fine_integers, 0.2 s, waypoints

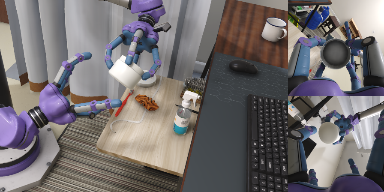R 616 -53 247, 36 90 27, -31 -16 94, 156, tips 0 -91 179, 146 0 157, 0 85 179, -143 0 160. L 663 52 247, 22 -90 -38, 20 -33 92, 92, tips 0 54 178, 55 -1 178, 0 -58 178, -55 0 179. Camera 1061 -665 849, -32 69 -65, 86 49 10
61623,-5323,24729,1240,16563,20814,15628,0,-9080,17910,14592,25,15741,-10,8509,17912,-14346,-22,15991,66279,5226,24703,19251,3486,797,9240,0,5365,17798,5492,-106,17828,17,-5835,17846,-5520,-17,17852

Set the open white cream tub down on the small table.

63629,-8570,23159,3622,17646,20135,13932,0,-8280,17910,14646,26,15784,-10,7409,17912,-14630,43,15778,68593,3744,20329,21493,2799,1910,7754,0,2940,16903,1778,29,16427,-63,-1923,16447,-1912,-194,16454
